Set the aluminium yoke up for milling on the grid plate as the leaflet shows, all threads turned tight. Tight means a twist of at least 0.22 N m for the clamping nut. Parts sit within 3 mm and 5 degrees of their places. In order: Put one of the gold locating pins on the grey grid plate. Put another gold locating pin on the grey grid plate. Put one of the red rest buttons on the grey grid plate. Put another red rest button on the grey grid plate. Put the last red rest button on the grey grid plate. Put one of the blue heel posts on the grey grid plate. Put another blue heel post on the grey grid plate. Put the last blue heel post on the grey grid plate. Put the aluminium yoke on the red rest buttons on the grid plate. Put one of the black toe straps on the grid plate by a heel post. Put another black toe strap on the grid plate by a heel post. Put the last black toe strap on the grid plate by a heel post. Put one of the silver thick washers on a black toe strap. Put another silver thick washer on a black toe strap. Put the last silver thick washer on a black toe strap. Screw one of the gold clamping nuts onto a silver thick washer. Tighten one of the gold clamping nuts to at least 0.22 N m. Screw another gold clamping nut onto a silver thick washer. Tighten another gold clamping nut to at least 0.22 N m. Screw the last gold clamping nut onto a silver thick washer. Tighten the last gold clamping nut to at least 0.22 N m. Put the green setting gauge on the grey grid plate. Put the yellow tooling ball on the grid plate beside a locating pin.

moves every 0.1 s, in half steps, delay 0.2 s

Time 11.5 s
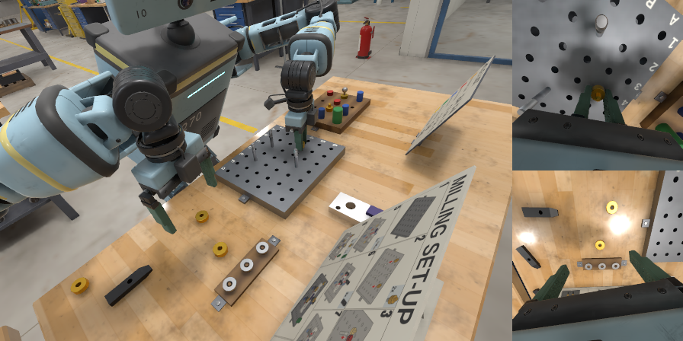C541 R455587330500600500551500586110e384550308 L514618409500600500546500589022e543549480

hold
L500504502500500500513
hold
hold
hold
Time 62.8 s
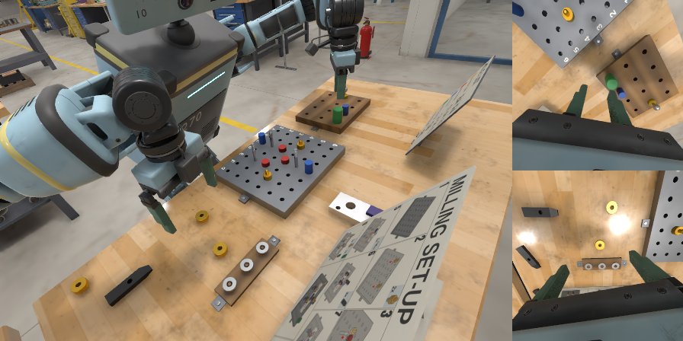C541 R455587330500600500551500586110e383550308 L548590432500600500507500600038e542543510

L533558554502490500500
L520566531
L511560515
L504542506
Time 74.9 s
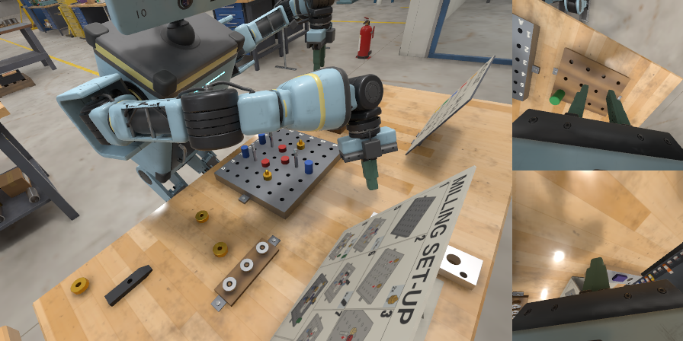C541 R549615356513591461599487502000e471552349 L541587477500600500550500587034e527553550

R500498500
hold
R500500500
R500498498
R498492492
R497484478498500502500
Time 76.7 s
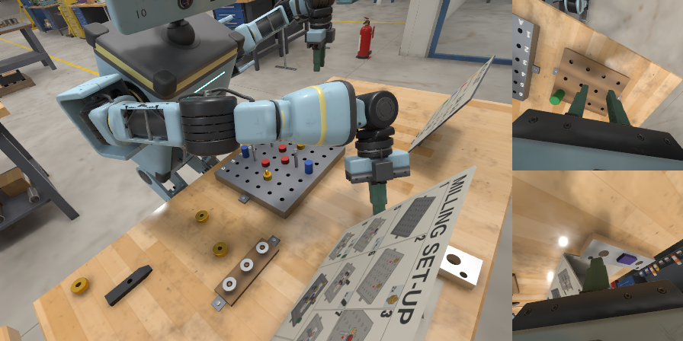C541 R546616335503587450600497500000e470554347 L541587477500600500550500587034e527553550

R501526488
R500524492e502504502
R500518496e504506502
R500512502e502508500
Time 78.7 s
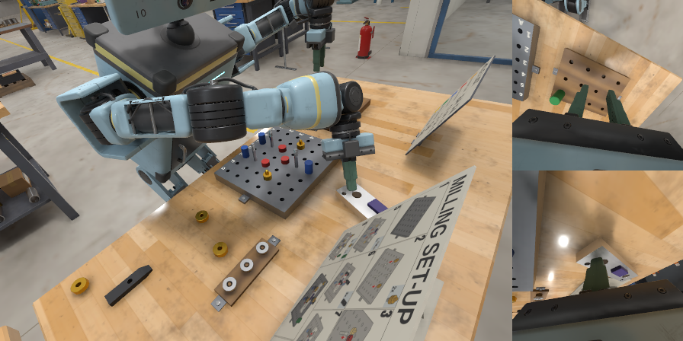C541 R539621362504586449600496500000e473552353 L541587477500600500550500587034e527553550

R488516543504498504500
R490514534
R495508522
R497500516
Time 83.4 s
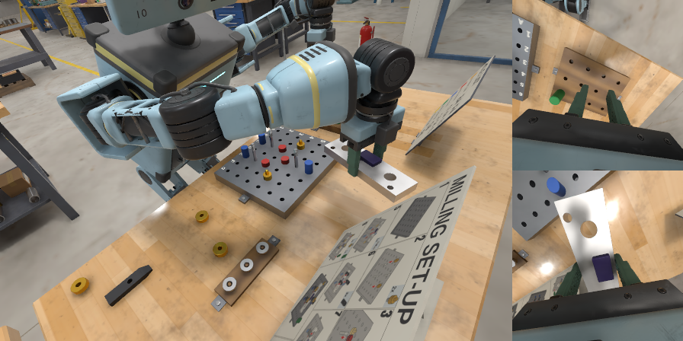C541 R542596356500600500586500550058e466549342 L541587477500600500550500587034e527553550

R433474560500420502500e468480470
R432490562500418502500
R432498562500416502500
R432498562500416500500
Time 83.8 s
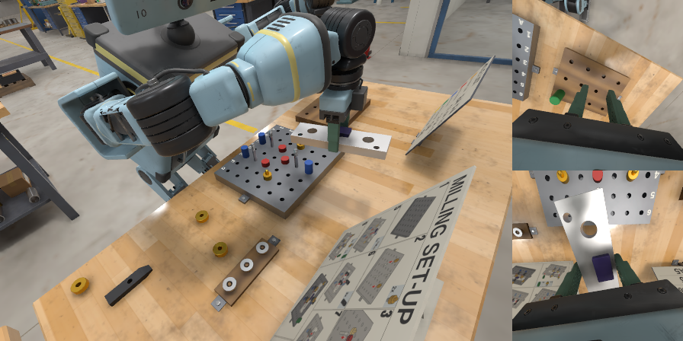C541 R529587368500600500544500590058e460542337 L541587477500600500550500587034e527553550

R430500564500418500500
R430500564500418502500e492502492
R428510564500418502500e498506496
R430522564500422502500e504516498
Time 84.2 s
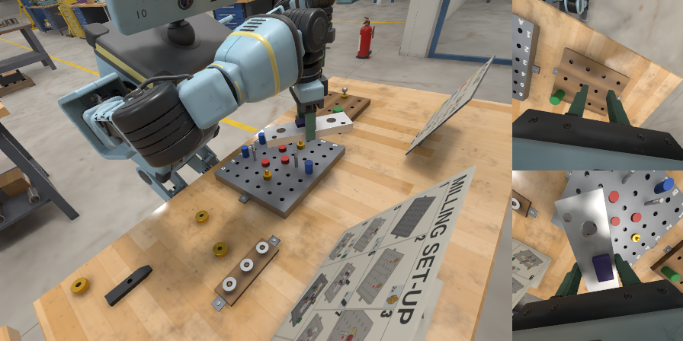C541 R514587382501600500481501598058e456543332 L541587477500600500550500587034e527553550

R441546555500434502500e508526498
R456568542502446500500e508536496
R473576525502470500500e508540496
R487568511e506538498
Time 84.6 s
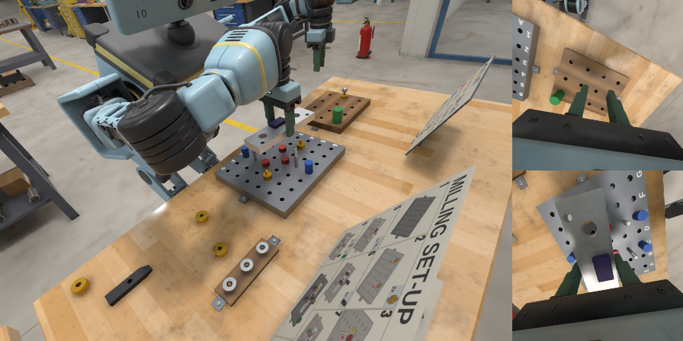C541 R500595395501600499432501573058e457546332 L541587477500600500550500587034e527553550

R498548504e504526498
R500528502500500500500e502518498
R500510500e502504502
hold
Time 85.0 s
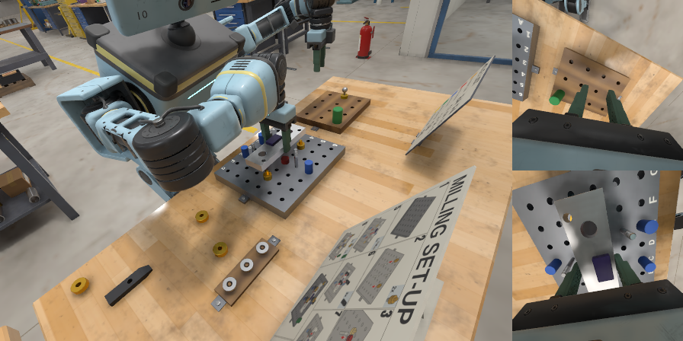C541 R498609397500600500426500567058e458554331 L541587477500600500550500587034e527554550

hold
hold
R502500502502500502500
R504504504
R502508502502500502500
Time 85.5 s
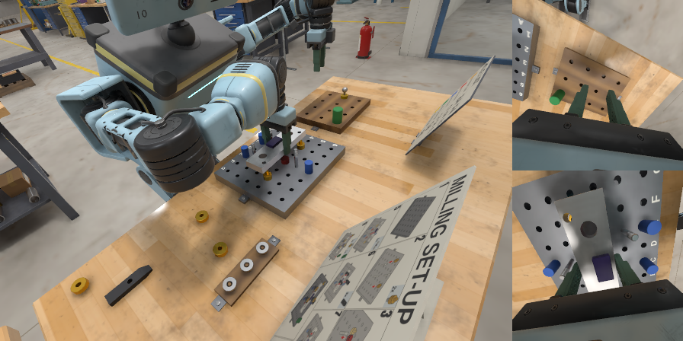C541 R497610397500600500426500567058e458555331 L541587477500600500550500587034e527554550

R502508502
R500508500
R500510500
R500512500
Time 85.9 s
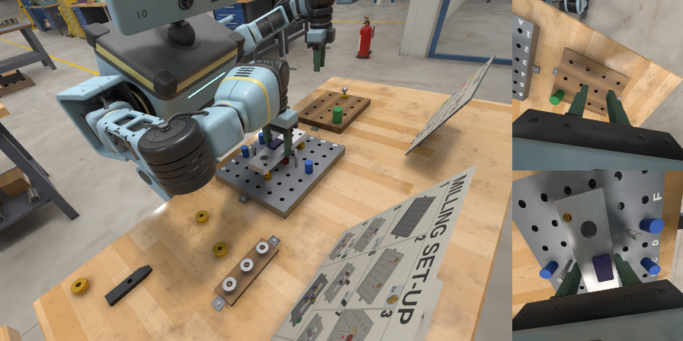C541 R498612398499600501426498567058e459556331 L541587477500600500550500587034e527554550

R500512502
hold
hold
hold
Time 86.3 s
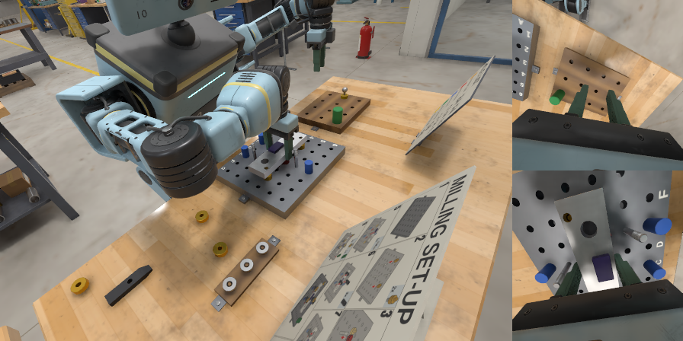C541 R498615398499600501426498567058e459558331 L541587477500600500550500587034e527554550

R500500500500500500512
hold
hold
hold
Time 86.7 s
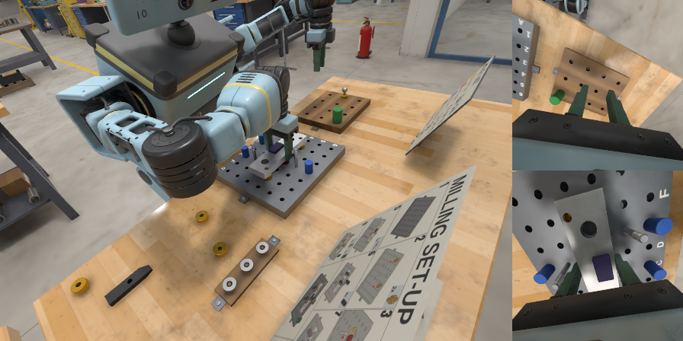C541 R498615398499600501426499567065e459558331 L541587477500600500550500587034e527553550

hold
R498488500
R498470498
R498448494
R495432488500502500500
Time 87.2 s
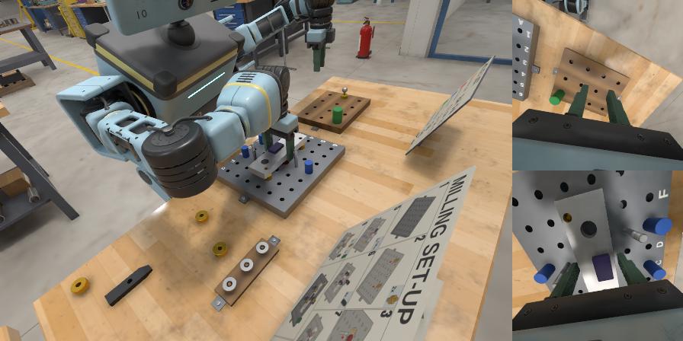C541 R498614398499600501426498567070e459558331 L541587477500600500550500587034e527554550

R486428465500510500500
R477436443500520500476e450464463
R470456422500538500500e431470450
R465478410500552500500
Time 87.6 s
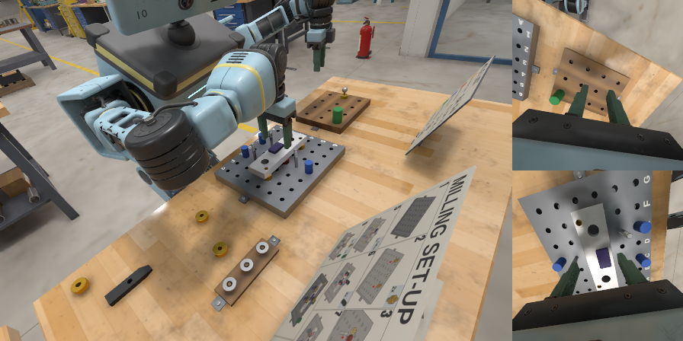C541 R497601394499600501428499570070e455551329 L541587477500600500550500587034e527554550

R461492404500560502500
R461498402500566502500
R461500402500572500500
R461500404498576500500e406500465
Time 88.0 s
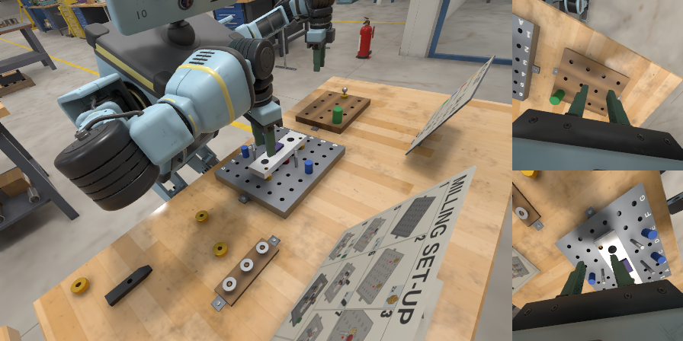C541 R489594375500600502458498591046e438548317 L541587477500600500550500587034e527554550

R457500405500578500500
R453500409500582500500
R443502413500584502500
R436500418500584502500
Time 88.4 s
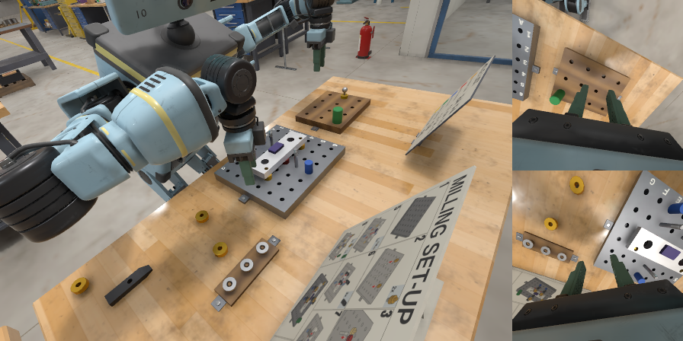C541 R480594353501600502515498599046e417550309 L541587477500600500550500587034e526553550

R426500428500586502500
R419500437498586500500e396514504
R413498445498586500500e391514512
R408500455500584500500
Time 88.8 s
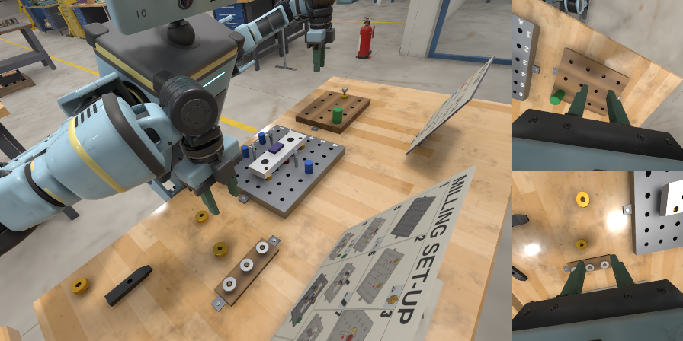C541 R465594335501600501572499569046e395554306 L541587477500600500550500587034e527553550

R402502463502582502500
R400500468502578502500
R401500471500574502500
R401502473500572502500
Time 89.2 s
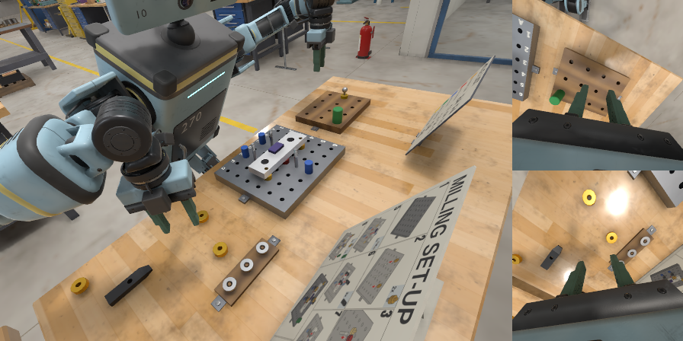C541 R444594325501600500599499511046e371559310 L541587477500600500550500587034e527553550

R403516475500568502500
R409534475500562500500
R431560480500554500500e424518564
R453580487502544500500e439502557
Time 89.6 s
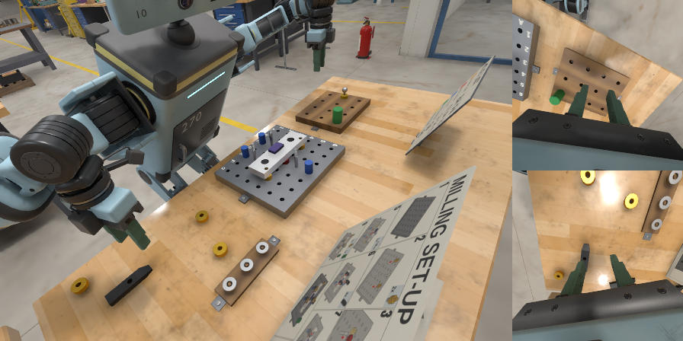C541 R422596319500600500590500457046e350567321 L541587477500600500550500587034e527553550

R474582493500524500500
R490576497
R500556500500500500500
R502534500
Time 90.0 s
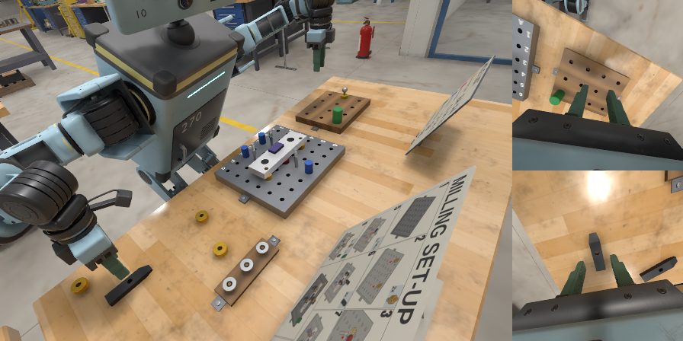C541 R410612315501600500572500430046e337569333 L541587477500600500550500587034e527553550

R502514500
hold
R500500500
hold
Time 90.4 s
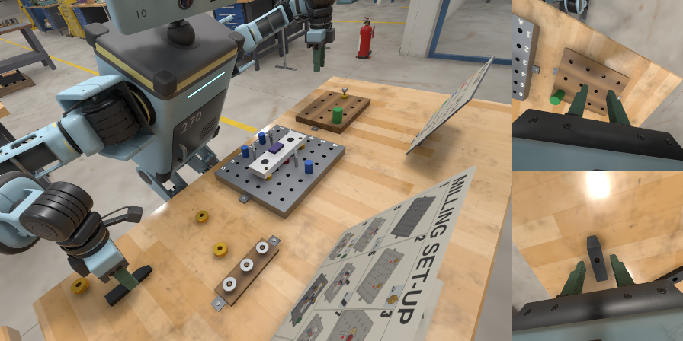C541 R410620316500600500572500430046e336569334 L541587477500600500550500587034e527553550

hold
R498504498
R496512498
R496522498
R496526498
R498520500500502500500
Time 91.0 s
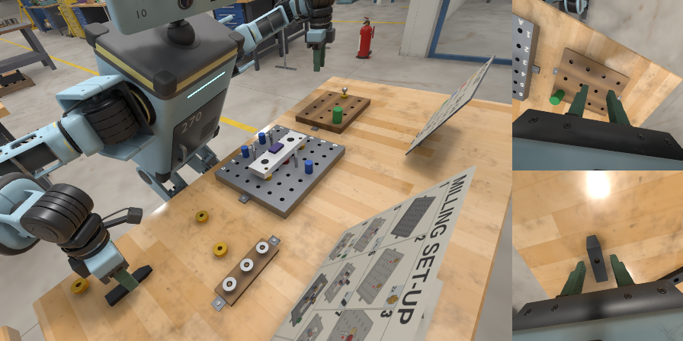C541 R410621315500600500572500430046e335568335 L541587477500600500550500587034e527553550

R500512500500502500468
R500506500
hold
hold
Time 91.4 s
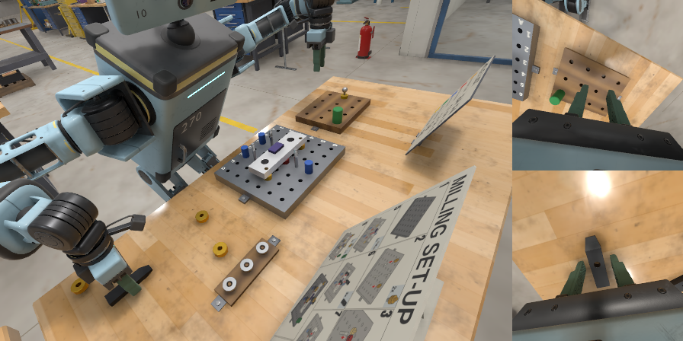C541 R409626315500600500571500430043e335568335 L541587477500600500550500587034e527553550

R500498500
R500486500e500510500
R500468500
R500442500
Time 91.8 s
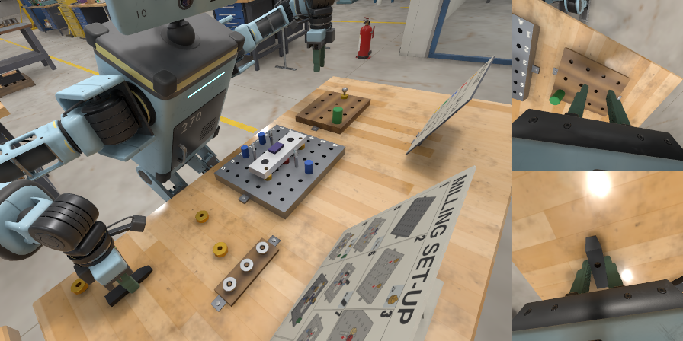C541 R409626315500600500571500430025e335568335 L541587477500600500550500587034e527553550

R504418502500498500500
R518406505500494500500
R536410508500488502500e543494454
R561430513500480502500e566490438
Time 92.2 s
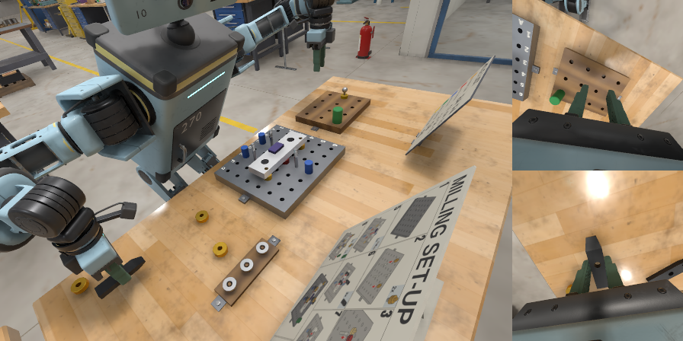C541 R410614315501600500572500430025e336569334 L541587477500600500550500587034e527553550

R583452519500472500500
R595476523500468500500
R599492525500466500500
R601498526500462500500
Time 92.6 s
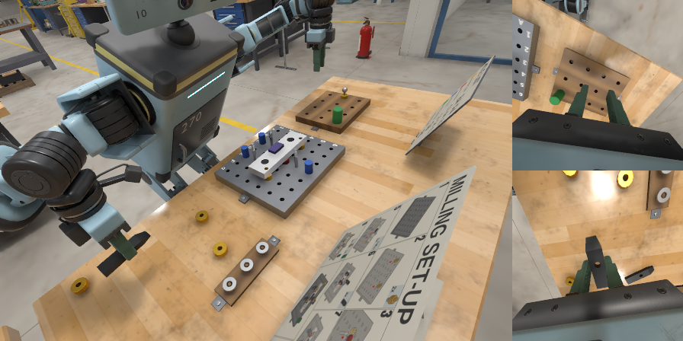C541 R423598318500600500581500441025e349566322 L541587477500600500550500587034e527553550

R601498528498460500500
R598498533498460498500
R596498539500458498500e603482478
R592498547500456500500e607476484
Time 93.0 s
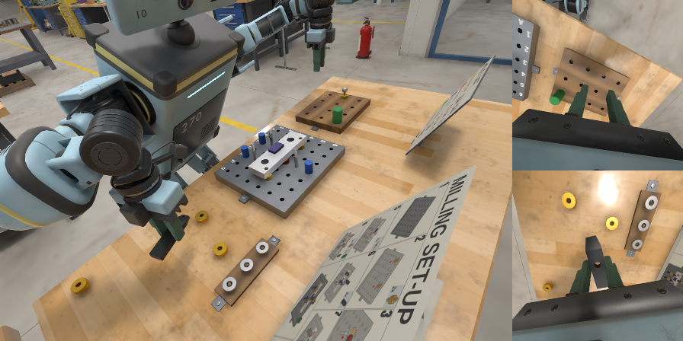C541 R445597324499600500594501467025e372561310 L541587477500600500550500587034e527553550

R587498553500456500500
R583498561500456500500
R578498566500456498500
R572500572500458498500
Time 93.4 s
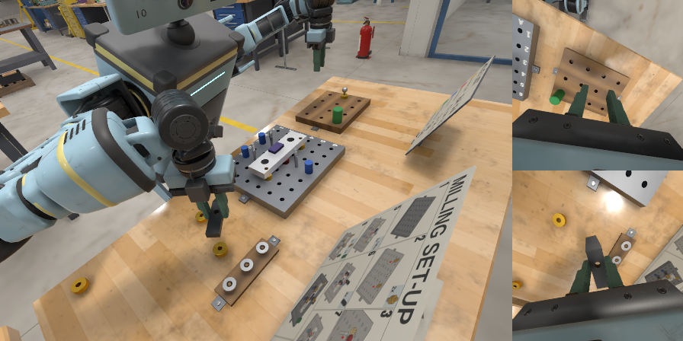C541 R466597334500600500600500499025e396557306 L541587477500600500550500587034e527553550

R568500578500458500500e599490518
R564498582500458500500e601488528
R561498586500458500500e596488531
R559498585500462498500e592490539
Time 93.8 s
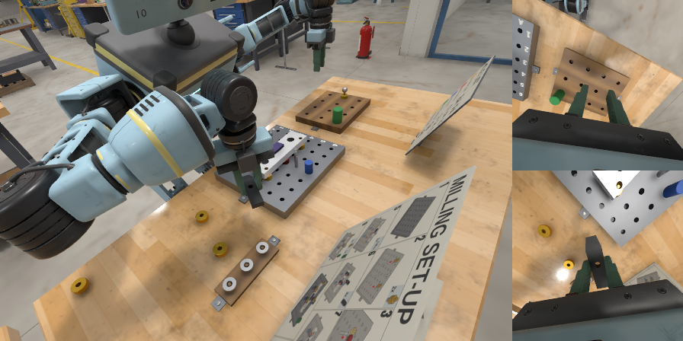C541 R482597350500600500595500532025e419555308 L541587477500600500550500587034e527553550

R557498585500464498500e588492545
R557500585500466500500e587494551
R558502581500470500500e581496557
R552508573500478498500e567502552
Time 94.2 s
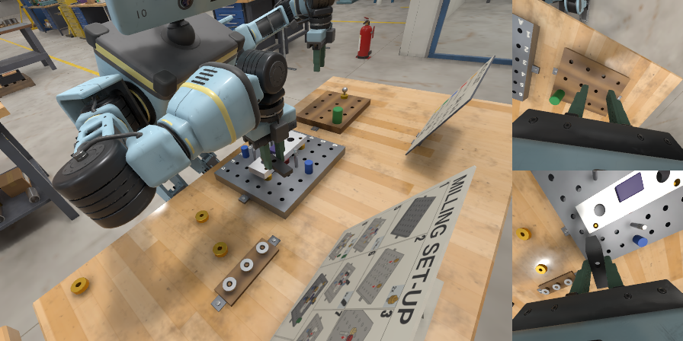C541 R496597369500600500581500559025e440553317 L541587477500600500550500587034e527553550

R543516560500484498500e554506545
R526520537500490500500e534510530
R513518519e515510513
R504510506e504502504
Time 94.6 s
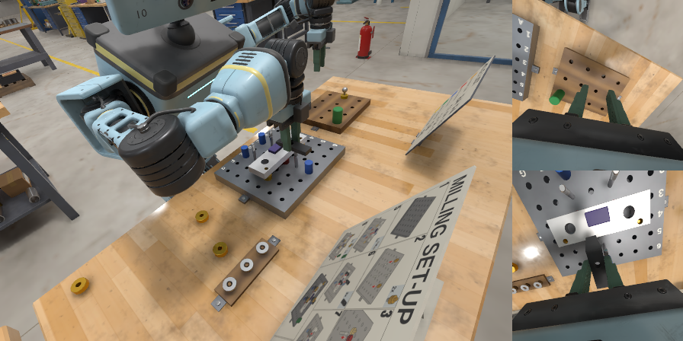C541 R508600385500600500568500573025e456553329 L541587477500600500550500587034e527553550

hold
hold
R498504500
hold
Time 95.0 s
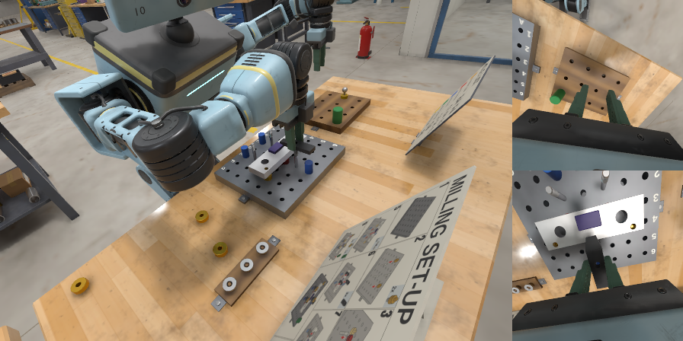C541 R509602388500600500567500574025e458554331 L541587477500600500550500587034e526552550

R500504498502500498500
R498510498504500498500
R498514498504500500500
R500514500
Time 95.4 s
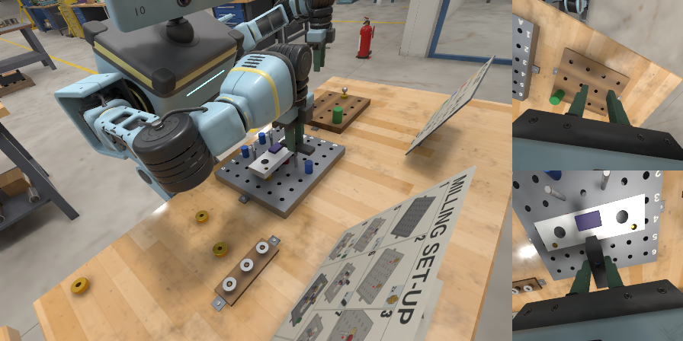C541 R509603387500600500567499574025e458555331 L541587477500600500550500587034e526552550

R500520500
R500524500
R500524500
R500520500
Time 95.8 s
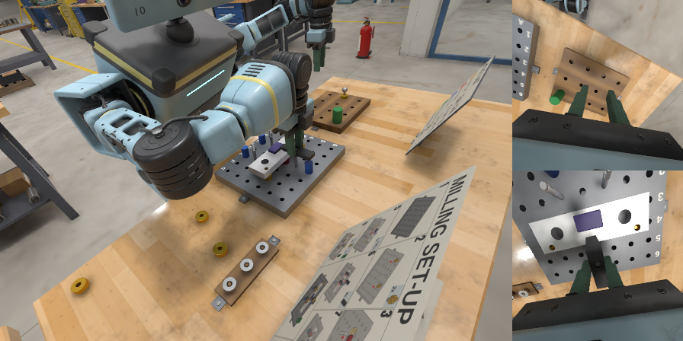C541 R509607387500600502567498574025e457558330 L541587477500600500550500587034e526552550

R500512500
hold
hold
R500506500500500500513
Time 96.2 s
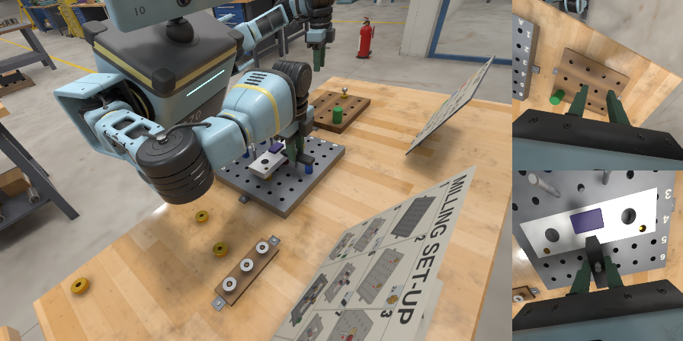C541 R509611387500600502567498574025e457560330 L541587477500600500550500587034e526552550

hold
hold
hold
R500496500
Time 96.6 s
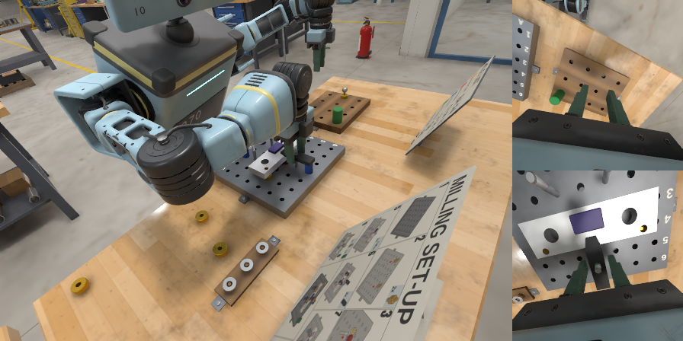C541 R509612387500600502567498574038e457560330 L541587477500600500550500587034e526552550

R500484500
R498470498
R491446489
R481428477500502500508
R466432456500512500500
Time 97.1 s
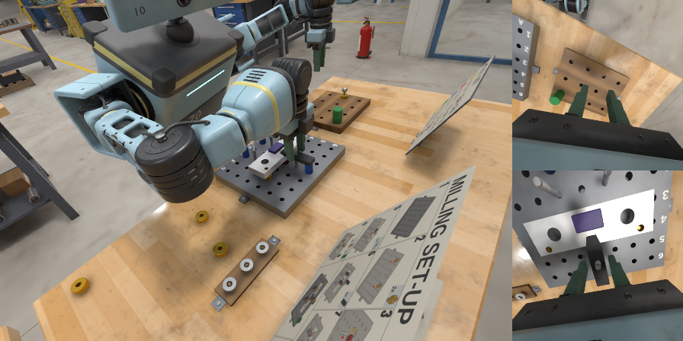C541 R509608387500600502567498574038e457558329 L541587477500600500550500587034e526552550

R451450437500524500500
R442474423500536500500e423484446
R440490419500544500500e413490447
R439498416500550502500
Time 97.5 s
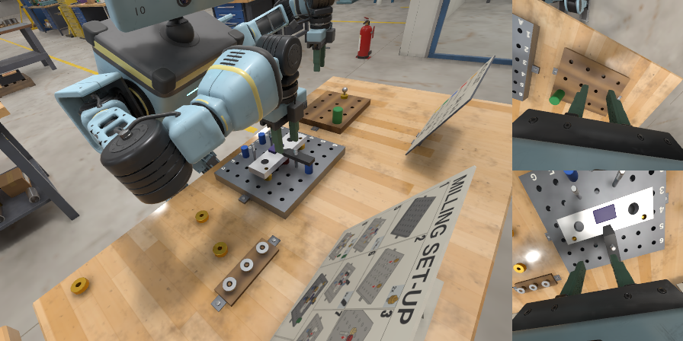C541 R502594378501600502574498567046e448552323 L541587477500600500550500587034e526552550

R439500416500552502500
R439500416500556500500
R437500416500560500500
R437500416500562502500
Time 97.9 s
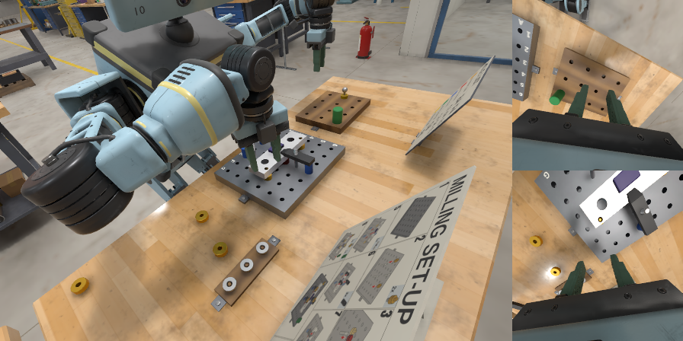C541 R488593359501600502593498536046e428552312 L541587477500600500550500587034e526552550

R439500416500564502500
R439500416500564502500e406504493
R439500416500564502500e406506497
R439500416500566500500e414512503
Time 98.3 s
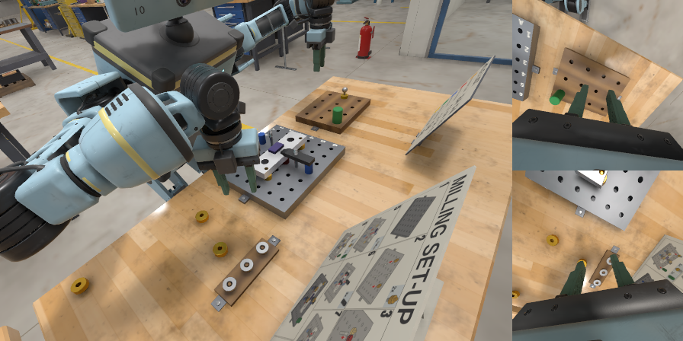C541 R474593341502600501599498489046e406555306 L541587477500600500550500587034e526552551

R438500418500568500500e417512507
R439500416500568502500
R439500416500566502500
R439500416500564502500
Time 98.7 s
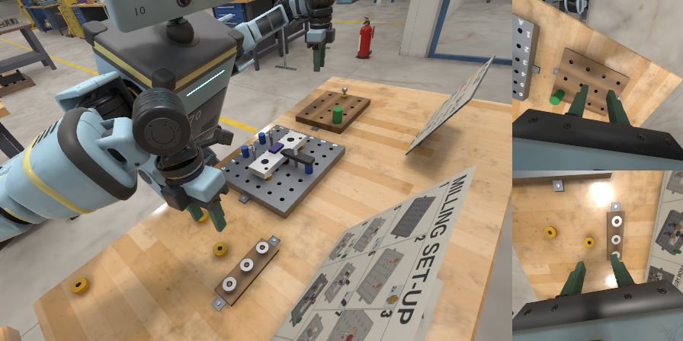C541 R460593322502600500581499441046e386557307 L541587477500600500550500587034e526552550

R439500416500562500500
R439500416500562500500
R439500416500560500500
R439502414500556502500
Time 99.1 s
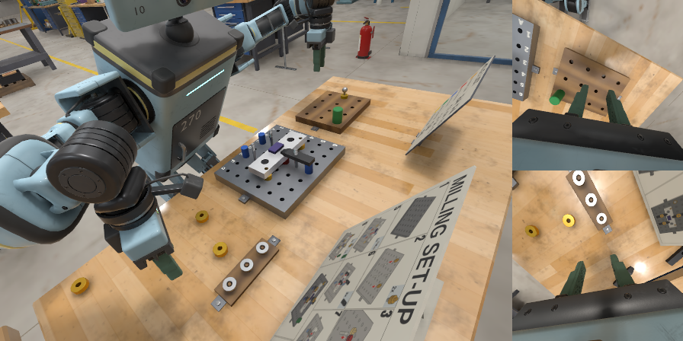C541 R446593304501600500542500409046e372559310 L541587477500600500550500587034e526552551

R440506419500552502500
R444524423500550500500
R450544431500546500500
R463570448500538500500
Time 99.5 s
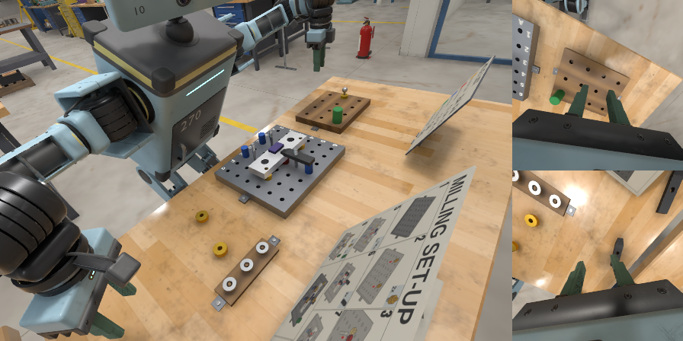C541 R432594285500600500499500400046e364561313 L541587477500600500550500587034e526552551

R478588467498528500500
R491588485498514500500
R498576496500504500500
R500556500
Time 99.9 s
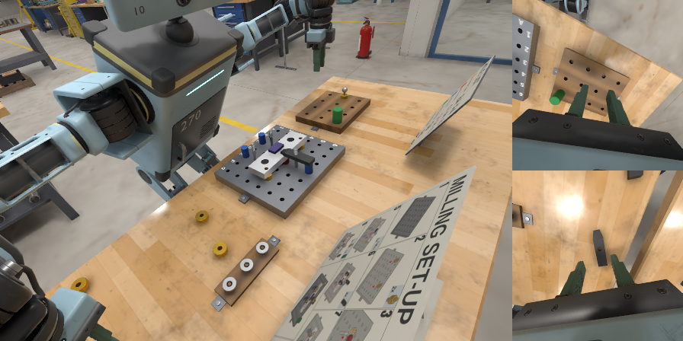C541 R423608273500600500470500405046e359563315 L541587477500600500550500587034e526552550

R500534502
R500514502
R500504500
hold
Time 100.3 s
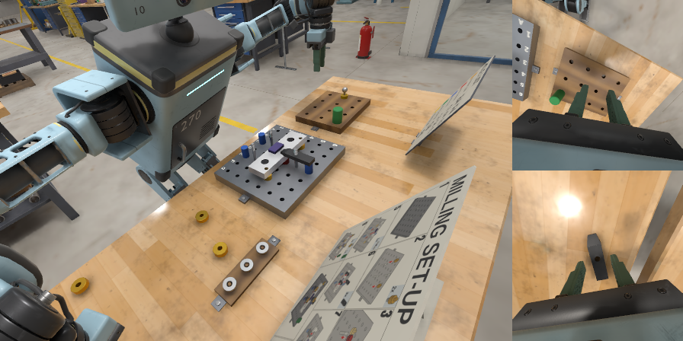C541 R422621273500600500468500405046e359563316 L541587477500600500550500587034e526552550

hold
R500510502500502500500
R500520502
R500524500
R502520500
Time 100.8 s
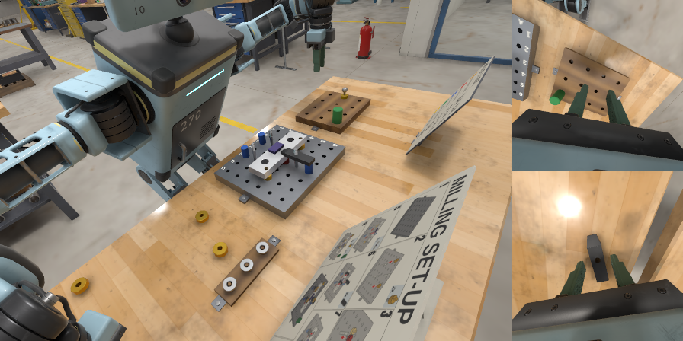C541 R422622273500600500468500405046e359564316 L541587477500600500550500587034e526552550

R502512500
hold
hold
R498498500500500500468
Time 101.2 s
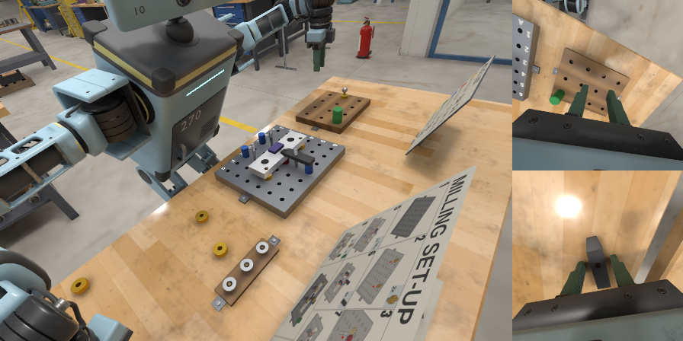C541 R423626273500600500468500405046e359564315 L541587477500600500550500587034e526552550

hold
R500500500
hold
R502498500
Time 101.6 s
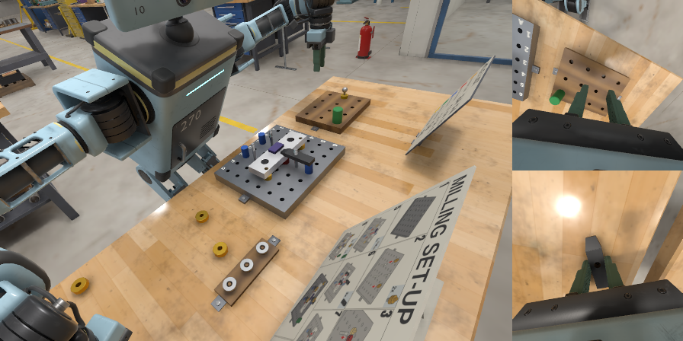C541 R422626273500600500468500405026e359564315 L541587477500600500550500587034e526552550

R500486500
R500468500
R500438500
R502412504
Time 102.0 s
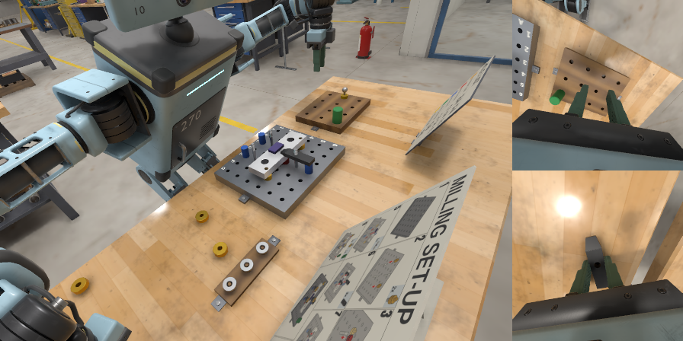C541 R422624273500600500468500405025e359564315 L541587477500600500550500587034e526552550

R511402517500502500500
R524408531
R543430550500504500500
R556454569500506500500
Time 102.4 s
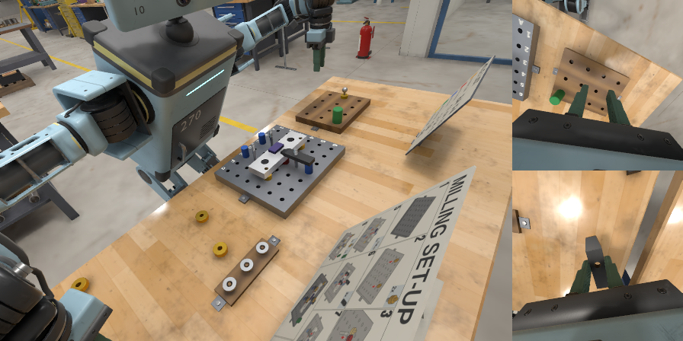C541 R424606276501600500467500406025e359562315 L541587477500600500550500587034e526552550

R564478578500508502500
R566492582500508500500
R566500582502508500500
R566498582502508500500e549494483 Le498500500
